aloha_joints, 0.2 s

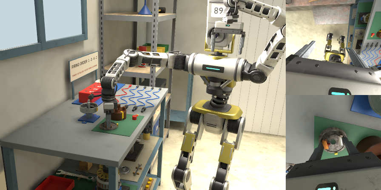R joints 99 49 -117 68 -77 74 65, 530 -383 878, 1 0 -100, -77 -64 0, 65. L joints 157 26 -112 87 148 -106 57, 323 110 1273, 0 0 -100, 0 -100 0, 110. Torso joints 383. Base. Camera 1586 424 1455, -82 -48 -31, -51 86 3
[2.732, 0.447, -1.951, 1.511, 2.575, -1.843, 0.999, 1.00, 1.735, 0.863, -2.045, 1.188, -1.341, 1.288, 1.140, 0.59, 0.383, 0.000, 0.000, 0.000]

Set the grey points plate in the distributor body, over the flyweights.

[2.734, 0.449, -1.950, 1.513, 2.576, -1.843, 1.000, 1.00, 1.778, 0.874, -2.036, 1.203, -1.339, 1.335, 1.147, 0.52, 0.383, 0.000, 0.000, 0.000]
